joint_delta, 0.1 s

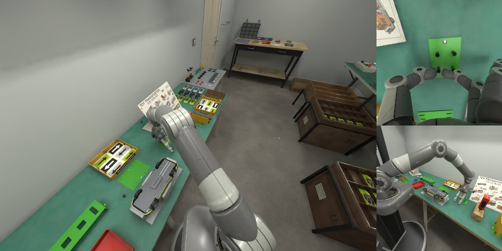R joints -40 58 -5 69 -13 64 136, 601 413 22, -1 -2 -100, -47 -88 2, 9, tips 0 -18 158, 30 123 158, 0 15 160, -30 125 157. Torso joints 741. Base. Camera 21 163 813, 70 5 -71, 8 -100 0

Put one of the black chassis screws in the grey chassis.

R500499500500500499500494t500505500i500502498m500496500r500501500 B500500500
